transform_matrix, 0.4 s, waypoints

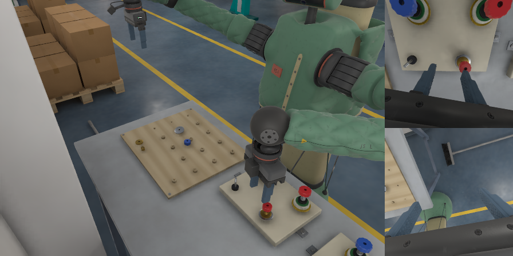R 645 -366 1092, 0 0 -100, 0 -100 0, 110. L 647 407 915, 0 0 -100, 17 99 0, 47. Camera 1048 765 1497, -40 -70 -59, -86 51 -3
right matrix: 1.000 -0.001 0.000 0.645 -0.001 -1.000 0.000 -0.366 0.000 0.000 -1.000 1.092; gripper: 0.110
left matrix: -0.985 0.170 0.002 0.647 0.170 0.985 0.000 0.407 -0.002 0.000 -1.000 0.915; gripper: 0.047

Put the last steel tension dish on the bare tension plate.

right matrix: 1.000 0.000 0.000 0.646 0.000 -1.000 0.002 -0.367 0.000 -0.002 -1.000 1.091
left matrix: -0.857 -0.516 0.000 0.647 -0.516 0.857 0.004 0.312 -0.002 0.004 -1.000 0.913
